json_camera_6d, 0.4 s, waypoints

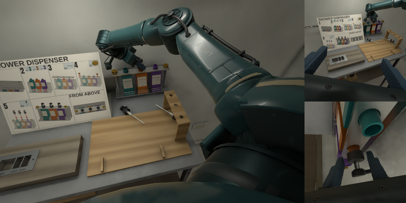R -60 -179 700, 54 22 81, -61 -56 56, 46. L -402 175 6, 16 -42 90, 96 28 -4, 110. Base. Head -40 44. Camera 535, 0 -72 -69
{"right": {"position": [-0.060, -0.179, 0.700], "rotation": [-0.574, 0.801, 0.170, -0.614, -0.558, 0.558], "gripper": 0.046}, "left": {"position": [-0.402, 0.175, 0.006], "rotation": [0.236, -0.864, -0.444, 0.959, 0.280, -0.036], "gripper": 0.110}, "base": [0.000, 0.000, 0.000], "head": [-0.699, 0.766]}

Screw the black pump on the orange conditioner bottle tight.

{"right": {"position": [-0.075, -0.187, 0.668], "rotation": [-0.523, 0.846, 0.104, -0.704, -0.498, 0.506], "gripper": 0.033}, "left": {"position": [-0.402, 0.175, 0.005], "rotation": [0.236, -0.864, -0.444, 0.959, 0.280, -0.036], "gripper": 0.110}, "base": [0.000, 0.000, 0.000], "head": [-0.699, 0.766]}
